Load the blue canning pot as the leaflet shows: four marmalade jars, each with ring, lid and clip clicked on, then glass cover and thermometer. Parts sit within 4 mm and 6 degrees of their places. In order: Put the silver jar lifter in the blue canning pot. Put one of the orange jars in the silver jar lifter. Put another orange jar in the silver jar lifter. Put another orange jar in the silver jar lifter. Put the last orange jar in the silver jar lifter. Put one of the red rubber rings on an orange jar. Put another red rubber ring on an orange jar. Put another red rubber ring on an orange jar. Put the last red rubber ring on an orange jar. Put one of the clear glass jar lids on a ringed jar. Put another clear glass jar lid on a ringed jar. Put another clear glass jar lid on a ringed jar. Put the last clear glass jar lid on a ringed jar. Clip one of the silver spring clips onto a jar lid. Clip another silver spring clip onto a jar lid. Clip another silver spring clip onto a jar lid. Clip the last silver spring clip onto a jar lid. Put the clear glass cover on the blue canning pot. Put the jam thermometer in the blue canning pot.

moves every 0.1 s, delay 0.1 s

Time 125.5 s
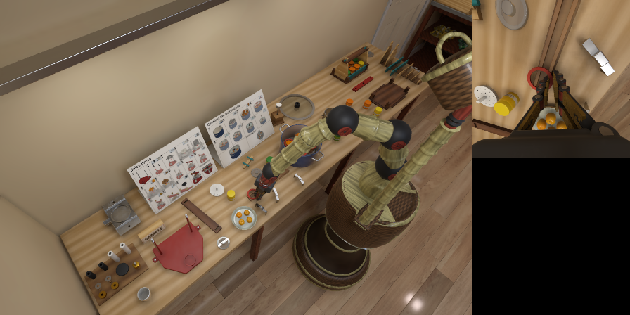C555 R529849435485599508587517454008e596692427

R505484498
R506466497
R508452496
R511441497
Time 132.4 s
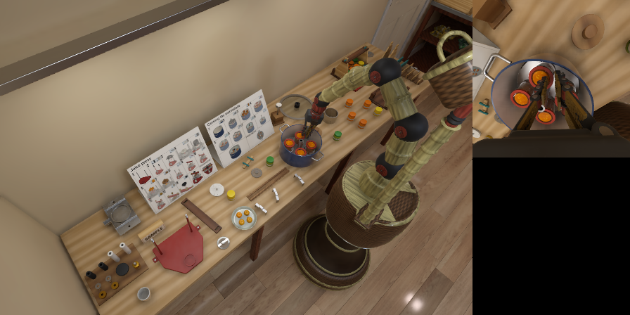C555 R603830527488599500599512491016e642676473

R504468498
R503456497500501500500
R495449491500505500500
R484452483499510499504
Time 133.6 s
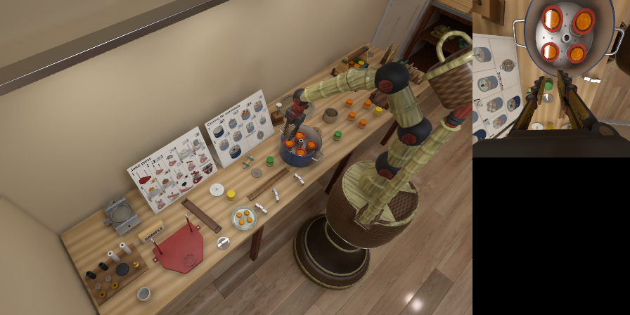C555 R566804499495600501565504424030e632666451

R448508463498530499500
R450513463498530499504
R452520464498531499500
R456528467498530499500
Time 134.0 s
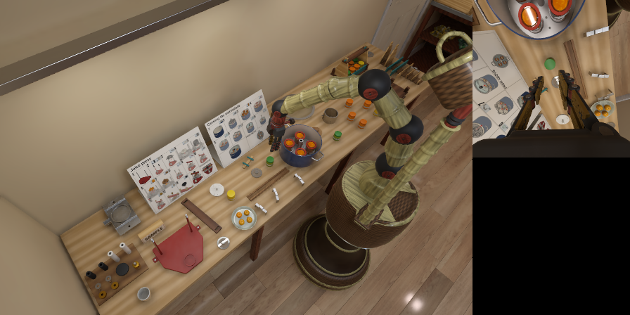C555 R543809484499600501525501403037e615673449

R466541474499522500500
R477551482499513501500
R489552490499506501500
R497546497
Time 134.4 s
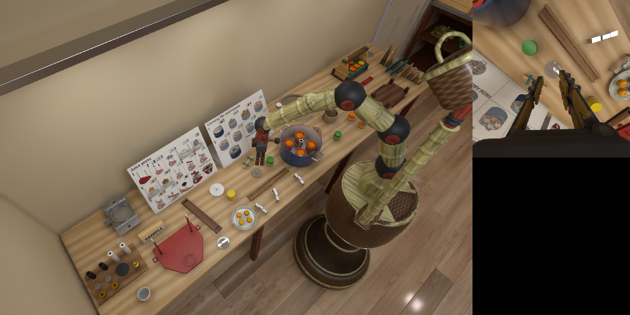C555 R530828474501600500497500400037e600687449

R501534499
R502521499
R501509499
hold
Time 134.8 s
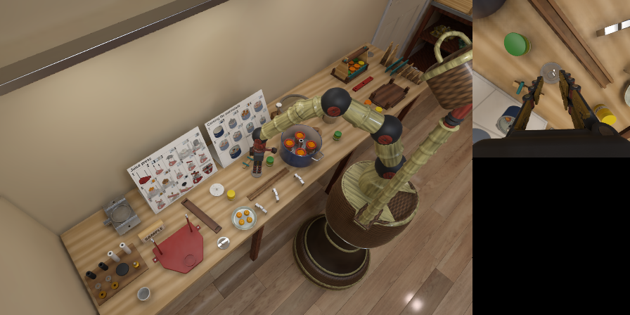C555 R529841474501600500496500400037e595693451

hold
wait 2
R502498501
hold
hold
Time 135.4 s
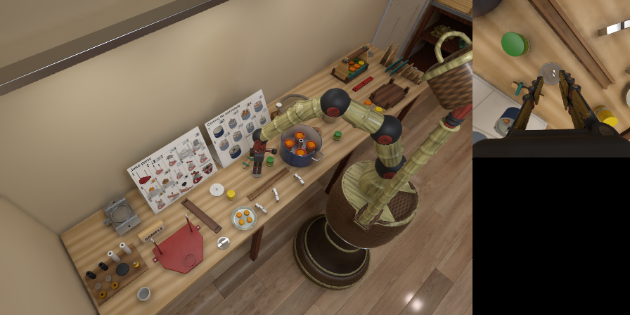C555 R529842474500600500496500400037e595693451

hold
R501505501
R501512501
R502516500
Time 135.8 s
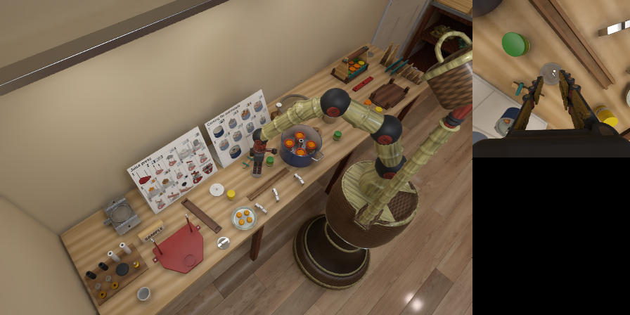C555 R529843474500600500496500400037e594694452

R501514500
R501507500
R502501500
hold
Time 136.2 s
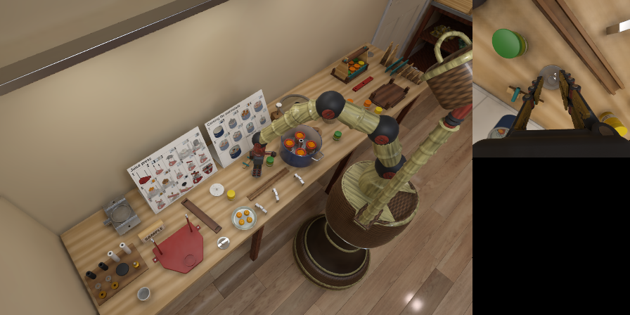C555 R529849474500600500496500400037e592697452

R502498500500500500463
R501498500
hold
hold
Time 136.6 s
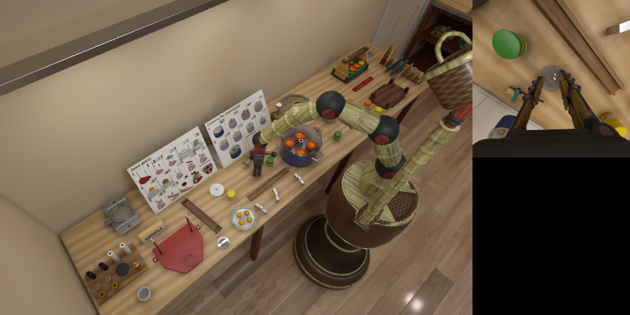C555 R529849474500600500496500400034e592697452

hold
hold
hold
hold
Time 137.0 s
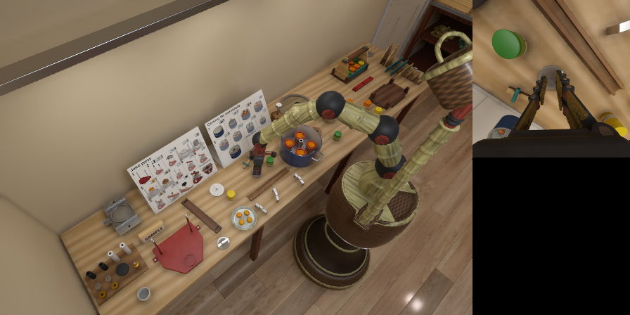C555 R529849474500600500496500400020e592697452

hold
hold
R501491500
R501481500
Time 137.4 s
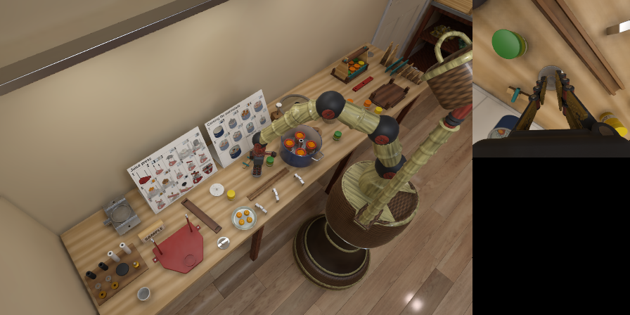C555 R530849474500600500496500400020e592697452

R501465500
R502451500
R503439501
R507435504
